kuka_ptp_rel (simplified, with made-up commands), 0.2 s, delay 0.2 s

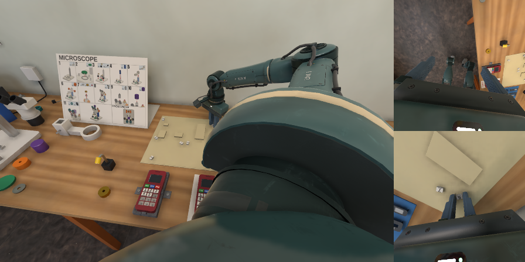R joints 44 94 -69 88 -86 65 -79, 321 -588 801, -1 0 -100, 95 -30 -1, 18. L joints 121 24 -98 83 -63 98 -122, 471 96 1120, 0 0 -100, 0 -100 0, 110. Torso joints 353. Base. Head -57 43. Camera 74 -69 1286, 40 -61 -68, -84 -55 0

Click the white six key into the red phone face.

R: PTP_REL {A1 0.35, A2 0.61, A3 0.58, A4 0.54, A5 0.14, A6 0.93, A7 0.04}
R: GRIP(8.8)
L: PTP_REL {A1 0.01, A2 0.05, A3 0.00, A4 0.06, A5 0.00, A6 -0.01, A7 0.01}
